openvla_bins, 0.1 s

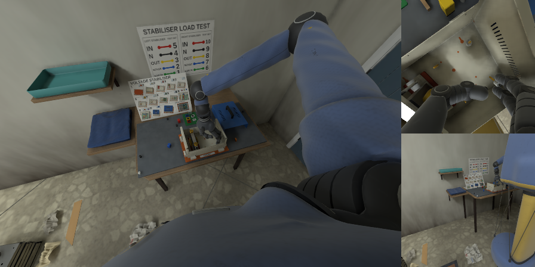R 51 34 890, 16 64 75, 92 18 -35, 23, tips 0 22 142, 15 68 178, -15 67 178. Base. Head -17 53. Camera 1578, 0 -60 -80

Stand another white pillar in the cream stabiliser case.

128 129 129 128 128 128 38 128 128 128 128 128 128 128 128 128 128 128 128 128 128
